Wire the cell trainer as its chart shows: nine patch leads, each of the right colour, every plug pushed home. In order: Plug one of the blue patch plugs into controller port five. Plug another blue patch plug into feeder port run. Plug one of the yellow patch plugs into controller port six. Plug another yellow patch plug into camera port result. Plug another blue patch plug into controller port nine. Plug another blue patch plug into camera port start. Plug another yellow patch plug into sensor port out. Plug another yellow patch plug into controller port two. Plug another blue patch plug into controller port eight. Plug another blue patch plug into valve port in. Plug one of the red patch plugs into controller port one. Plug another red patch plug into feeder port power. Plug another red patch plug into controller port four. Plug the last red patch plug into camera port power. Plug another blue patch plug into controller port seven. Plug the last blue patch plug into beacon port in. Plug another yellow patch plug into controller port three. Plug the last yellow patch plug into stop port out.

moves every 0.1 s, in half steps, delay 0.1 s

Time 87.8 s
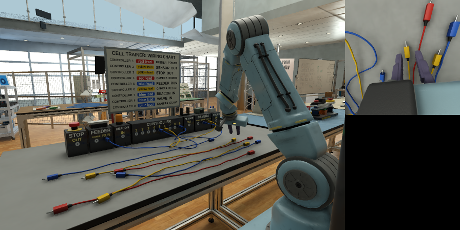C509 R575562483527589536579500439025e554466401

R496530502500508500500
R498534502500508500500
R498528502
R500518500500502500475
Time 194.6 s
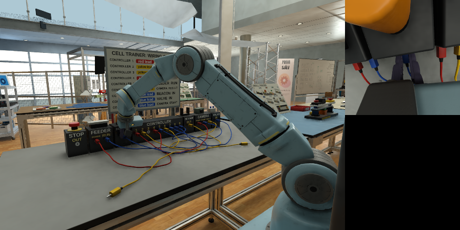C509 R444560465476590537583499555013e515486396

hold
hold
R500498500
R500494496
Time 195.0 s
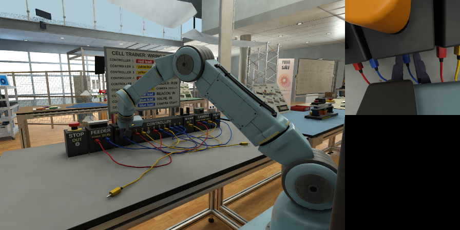C509 R444560465476590537583499555021e515486396

R500484494502498500500
R502472494
R516464493500504500504
R546462493500512500500
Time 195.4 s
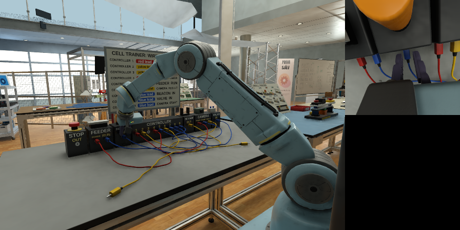C509 R445555464476590538583499556021e516484395

R572470495500520500500
R588478500500528500500
R594486503500536500500
R598490503500538500500
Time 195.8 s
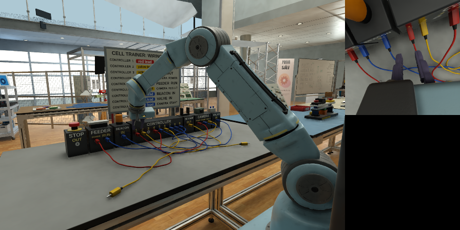C509 R461549463483589541592499540025e523475389

R601494505500538500500
R599496507500536500500
R597498507500536498500
R599500507500538498500
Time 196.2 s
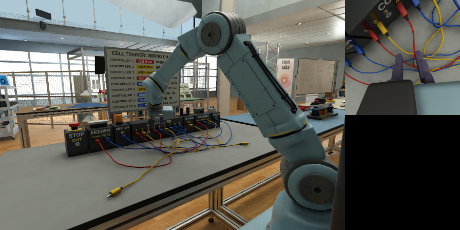C509 R483548464494589545599500513025e530468383

R599500507500538500500
R601502507500538500500
R599502507500536498500
R599502507500536498500
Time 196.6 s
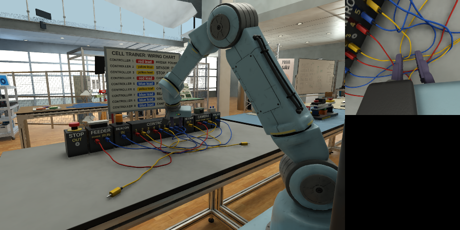C509 R505548465507589545599500485025e536465379

R599502505500536500500
R599504505500538500500
R599504507500538500500
R595506507500536500500
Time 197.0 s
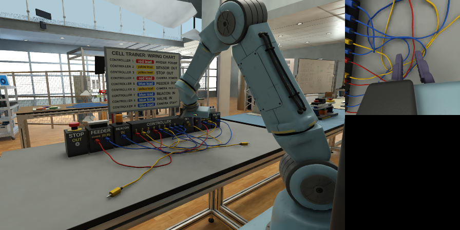C509 R527549466519589541591500458025e541462378

R599508505500536500500
R599508505500536498500
R597510505498538498500
R597514505500538500500
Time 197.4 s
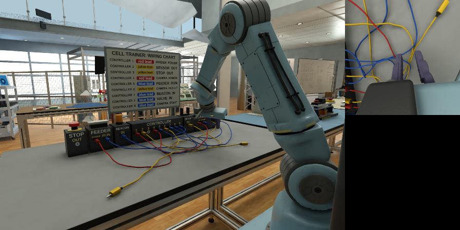C509 R548550467530589534575500434025e543462380

R597516505500536500500
R597518505500536500500
R587522506500536500500
R572528503500536500500
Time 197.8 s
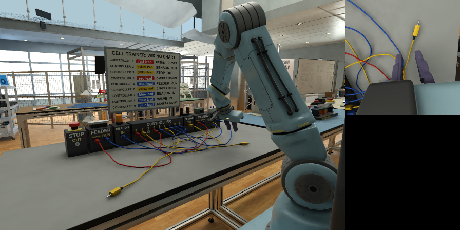C509 R569554468538589525554500416025e544463386

R552530500500534500500
R530528500500526498500
R516522501500516498500
R514514501500508500500
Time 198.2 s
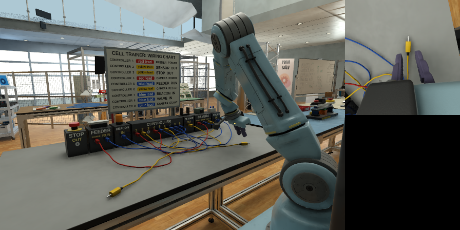C509 R579560468543589516534500406025e541467394

R510508501
hold
R500500500
hold
hold
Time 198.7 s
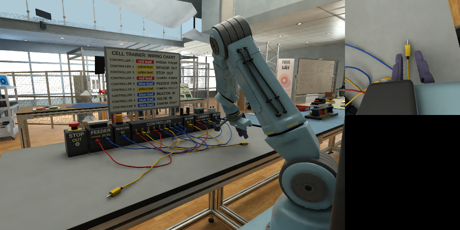C509 R581562468543589515532500405025e541469397

R504510502500508500500
R508520503500516500500
R508530505500520500500
R504534504500520500500
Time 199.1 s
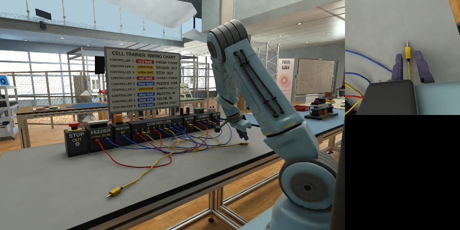C509 R582565469544589511524500403025e539470399

R502530502
R500520500500502500475
R502510496
hold
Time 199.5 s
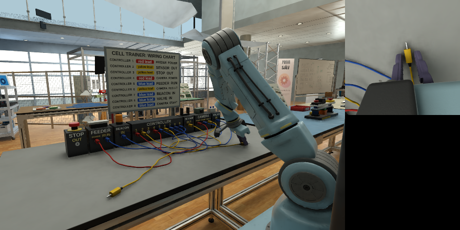C509 R583570469545589508517500401019e536475404

R500500498
hold
hold
hold
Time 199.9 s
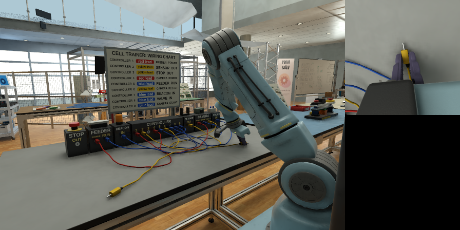C509 R583570468545589508517500401013e536475404

hold
R496490500500494500500
R492478501500484500500
R480466499500474500500
R468460500500466500500
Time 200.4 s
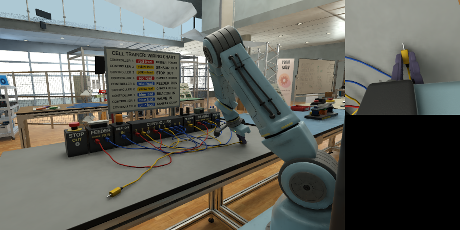C509 R582568468544589511523500403013e537473402

R452454502500464500500
R440452500500464500500
R432456501500464500500
R430460501500462500500
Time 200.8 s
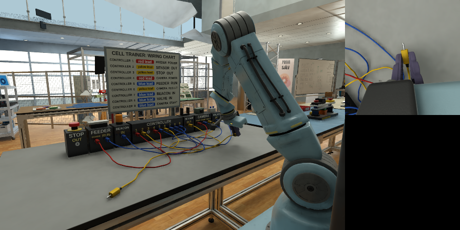C509 R572558469540589522548500412013e541466391

R428466501500462500500
R424470500500464500500
R422474500500464500500
R422478502500464500500
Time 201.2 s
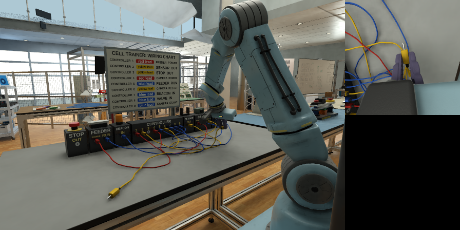C509 R558551469533589531568500427013e544462383

R422482502500464500500
R418486500500462500500
R420490502500462502500
R418492502500464502500
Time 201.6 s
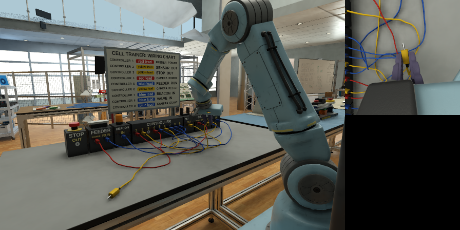C509 R538546469522589540588499452013e545461380

R418496502500464500500
R416500500500462500500
R418504502500464500500
R420506502500464500500
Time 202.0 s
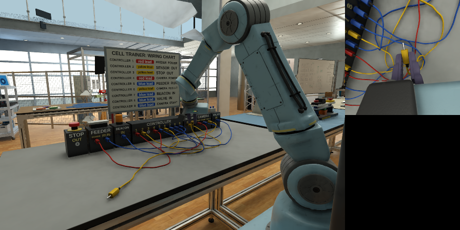C509 R520545470510589544598499479013e543462381

R418510502500462500500
R420514502500462502500
R420518504500464502500
R422522506500464500500
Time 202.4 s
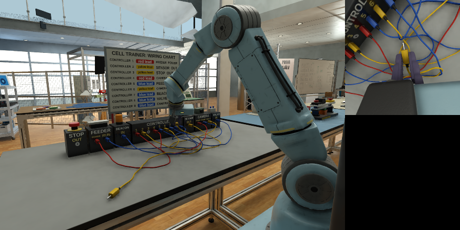C509 R502548470497589545600499507013e539465384

R422528508500464500500
R428530509500464502500
R439532511500462502500
R453530511500464500500
